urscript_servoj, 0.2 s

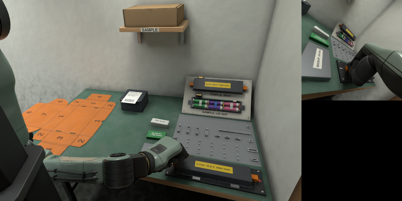R joints 111 -17 120 55 -66 -69, 123 -410 42, 21 -43 -88, 58 -66 47, 0, tips 27 53 97, 23 60 150, 8 53 90, -13 48 80. Torso joints 634. Base. Camera -344 -315 578, 86 -4 -51, -9 -99 -6
servoj([1.9359, -0.2908, 2.0887, 0.9628, -1.1603, -1.1996])
rq_move(255)
set_thumb([0.027, 0.053, 0.097])
set_index([0.023, 0.060, 0.150])
set_middle([0.008, 0.053, 0.090])
set_ring([-0.013, 0.048, 0.080])
set_torso([0.634])
set_base([0.000, 0.000, 0.0000])

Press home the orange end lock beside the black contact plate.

servoj([1.9233, -0.2876, 2.0454, 0.9546, -1.1351, -1.2187])
set_index([0.024, 0.058, 0.149])
set_middle([0.008, 0.052, 0.090])
set_torso([0.632])
